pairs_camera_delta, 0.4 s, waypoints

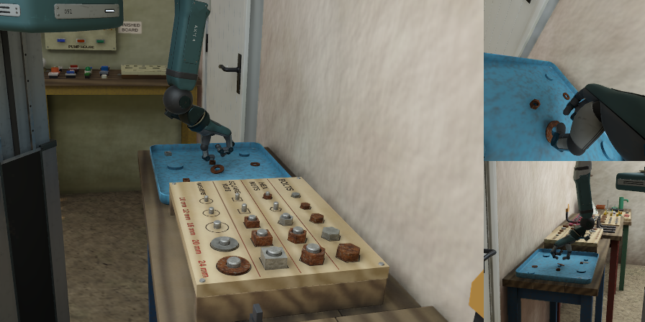R -67 -5 1396, 5 91 42, 83 -27 48, 10, tips 17 28 107, 18 63 108, 7 44 74. Base. Camera 486, 5 -95 -32

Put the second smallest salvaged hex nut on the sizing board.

position x=-15 y=-19 z=+47 rotation rx=-9.2 ry=-15.2 rz=-4.7 grip=+7 thumb thumb_x=+0 thumb_y=-4 thumb_z=-1 index index_x=-1 index_y=+6 index_z=-1 middle middle_x=+0 middle_y=+0 middle_z=+0 | base forward=+0 left=+0 turn_left=+0.0
